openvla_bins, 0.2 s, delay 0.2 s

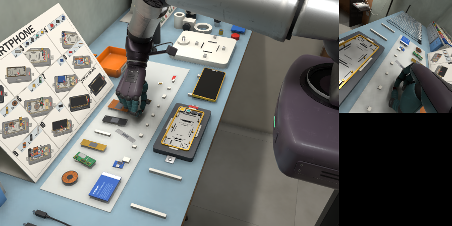R -85 0 998, 10 77 62, -34 62 -71, 1, tips 18 34 107, 19 56 108, 6 44 66, -10 41 59, -21 40 53. Camera 674, 1 -75 -66

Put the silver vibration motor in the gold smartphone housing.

138 127 111 128 123 124 0 128 128 128 128 128 128 128 129 128 128 129 127 128 128 128
